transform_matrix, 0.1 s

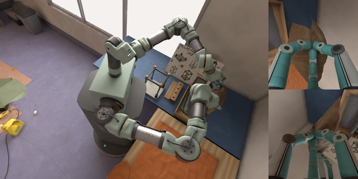R 624 36 1169, 71 20 -68, -56 75 -36, 1, tips 0 -7 145, 10 6 144, -6 4 144. L 665 201 1169, 74 -2 -67, 65 28 71, 5, tips 0 7 145, 9 -7 144, -11 -7 144. Base. Camera 179 -423 1875, -5 53 -85, 97 21 7
right matrix: -0.433 -0.560 0.706 0.624 -0.635 0.746 0.202 0.036 -0.640 -0.361 -0.679 1.169; gripper: 0.001; thumb: 0.000 -0.007 0.145; index: 0.010 0.006 0.144; middle: -0.006 0.004 0.144
left matrix: -0.169 0.649 0.742 0.665 0.961 0.276 -0.023 0.201 -0.220 0.709 -0.670 1.169; gripper: 0.005; thumb: 0.000 0.007 0.145; index: 0.009 -0.007 0.144; middle: -0.011 -0.007 0.144
base: 0.000 0.000 0.000

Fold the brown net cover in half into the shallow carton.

right matrix: -0.433 -0.552 0.713 0.669 -0.550 0.788 0.275 0.066 -0.714 -0.273 -0.645 1.159; gripper: 0.000; thumb: 0.000 -0.003 0.143; index: 0.005 0.003 0.142; middle: -0.004 0.002 0.142
left matrix: -0.136 0.625 0.769 0.720 0.980 0.201 0.010 0.230 -0.148 0.754 -0.640 1.160; gripper: 0.000; thumb: 0.000 0.004 0.144; index: 0.008 -0.005 0.143; middle: -0.009 -0.005 0.142
